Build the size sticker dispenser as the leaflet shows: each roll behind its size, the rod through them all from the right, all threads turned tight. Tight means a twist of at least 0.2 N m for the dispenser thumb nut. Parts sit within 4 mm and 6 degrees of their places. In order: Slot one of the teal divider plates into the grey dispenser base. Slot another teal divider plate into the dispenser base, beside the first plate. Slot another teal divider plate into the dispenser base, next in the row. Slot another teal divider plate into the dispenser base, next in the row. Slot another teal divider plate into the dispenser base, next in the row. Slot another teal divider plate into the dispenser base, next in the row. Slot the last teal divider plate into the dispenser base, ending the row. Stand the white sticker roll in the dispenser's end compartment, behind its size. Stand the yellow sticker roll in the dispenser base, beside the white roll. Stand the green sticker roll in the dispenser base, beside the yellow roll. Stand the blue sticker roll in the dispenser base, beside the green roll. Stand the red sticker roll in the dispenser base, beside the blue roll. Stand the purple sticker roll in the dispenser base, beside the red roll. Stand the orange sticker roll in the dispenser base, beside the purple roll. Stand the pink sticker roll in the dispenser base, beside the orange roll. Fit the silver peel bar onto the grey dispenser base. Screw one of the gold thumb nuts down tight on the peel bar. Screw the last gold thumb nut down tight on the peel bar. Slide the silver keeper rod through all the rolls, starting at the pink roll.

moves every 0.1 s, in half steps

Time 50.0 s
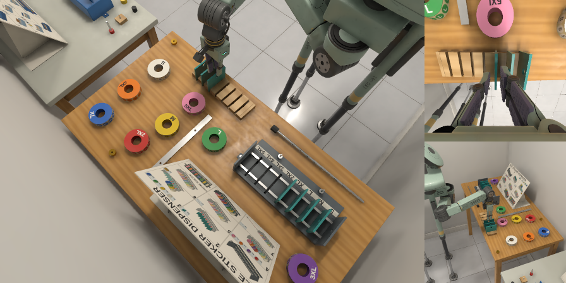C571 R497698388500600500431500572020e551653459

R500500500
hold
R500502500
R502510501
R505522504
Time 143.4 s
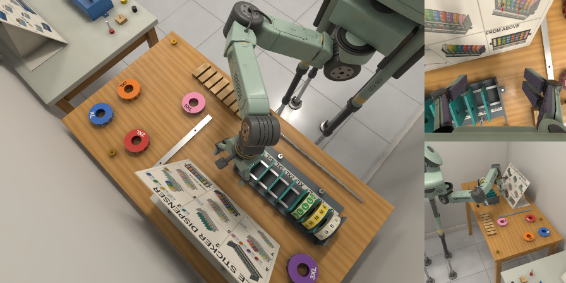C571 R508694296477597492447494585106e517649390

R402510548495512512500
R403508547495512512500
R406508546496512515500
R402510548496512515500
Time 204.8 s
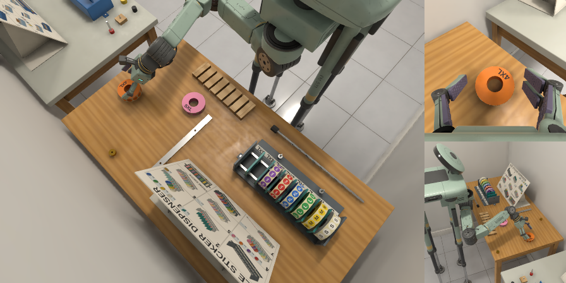C571 R411712382430571499498500600106e497684462

R498542499
R500528500
R503514500
hold
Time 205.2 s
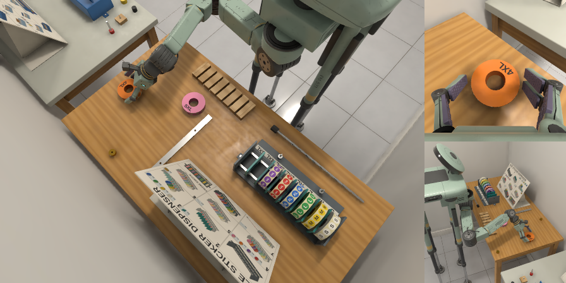C571 R411720382430571498498500600106e497688462

R500500500
R499500502500500500460
R500500500500500500460
R500500500500500500460
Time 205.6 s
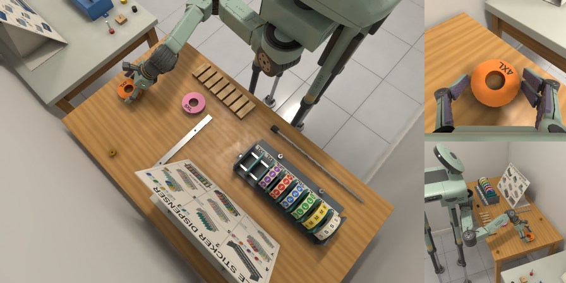C571 R411720382430571499498500600099e497688462

R500500500500500500460
R500500500500500500460
R500500500500500500490
R500500500500500500490
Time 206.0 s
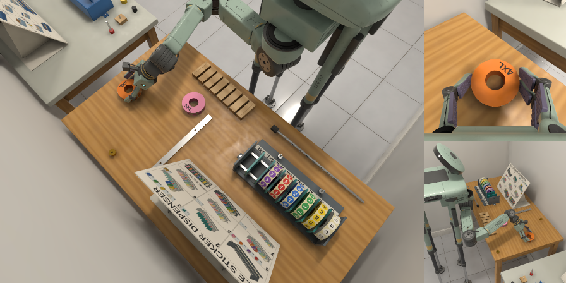C571 R411720382430571498498500600089e497688462

R500500500500500500490
hold
hold
hold
hold
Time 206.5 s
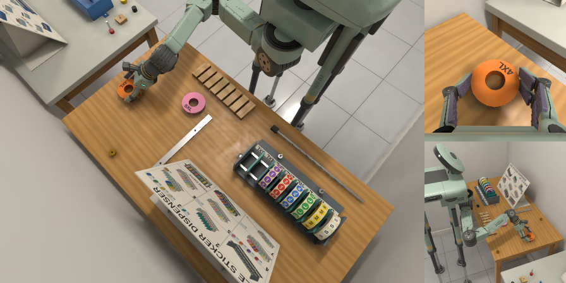C571 R411720382430571498498500600089e497688462

R500486500
R501470498
R509460492501500496500
R524460484502498488500
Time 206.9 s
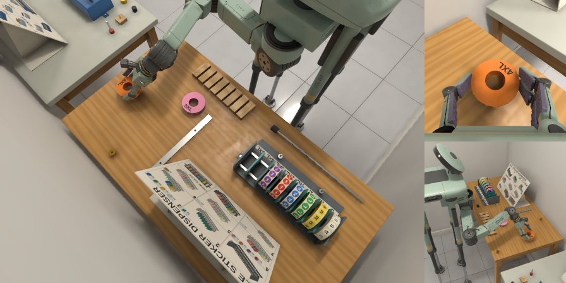C571 R413714381431573499498500600089e496685461

R544466469504496477500
R563472453506496465500
R579472443506496458500
R586472439507494454500
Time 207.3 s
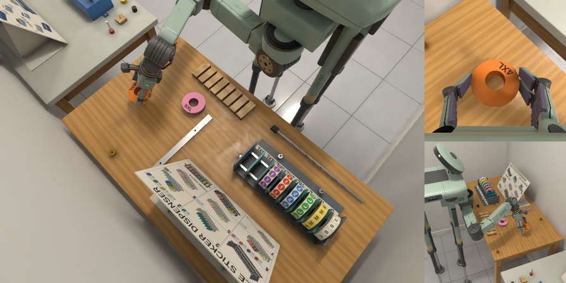C571 R427707371452588500494497600089e489675455

R587474440509492452500e455434444
R590476437507492451500e471404444
R590480437507494451500e475412440
R590484437507496451500e464454434
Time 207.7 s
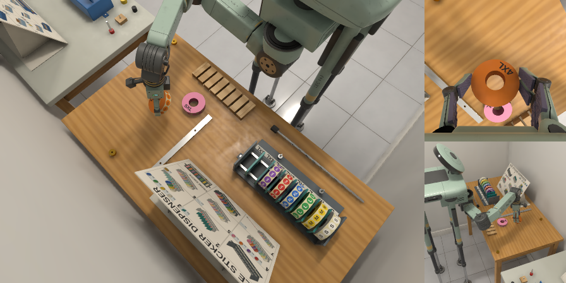C571 R445703359482598503488494599089e481658442

R591492435506494450500e457486433
R594498435506494450500e457496430
R594504435507494451500e465484429
R591512435507494451500e468490429
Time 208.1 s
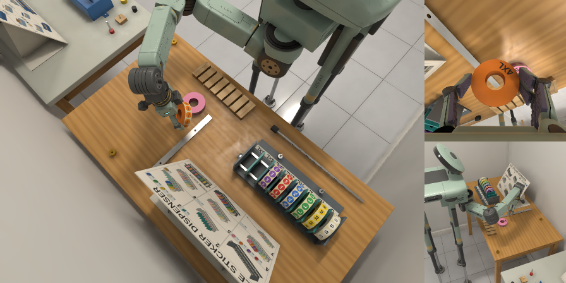C571 R465702345518598509481495598089e473654427

R590516437507494451500e463518429
R588520438506494453500
R588522438506494453500
R583520442506496455500
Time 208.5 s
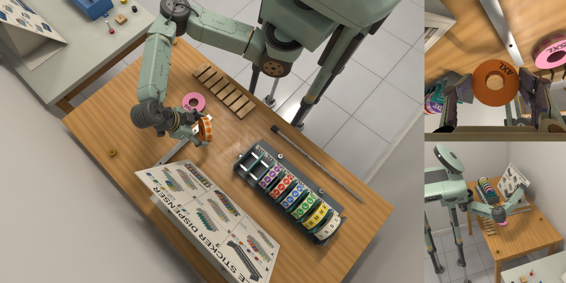C571 R487707330554582516474498597089e465661411

R570518451505496463500
R550516466503496474500
R531518479501498483500
R513518490
